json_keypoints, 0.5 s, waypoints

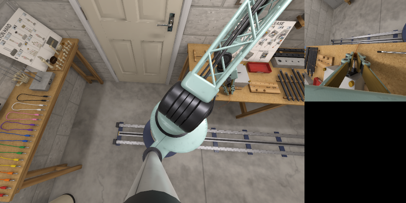R -137 -530 857, -61 -17 -77, 62 50 -61, 12. Base. Head -45 69. Camera 20 170 1627, 26 -26 -93, -71 -71 0
{"arm": {"points": [-63.6, -508.9, 949.7, -147.2, -537.5, 867.0, -127.4, -521.5, 847.6]}, "base": [0.0, 0.0, 0.000], "head": [-0.787, 1.199]}

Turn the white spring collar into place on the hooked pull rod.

{"arm": {"points": [-75.7, -518.0, 959.9, -146.2, -536.3, 863.9, -132.6, -525.1, 854.0]}}
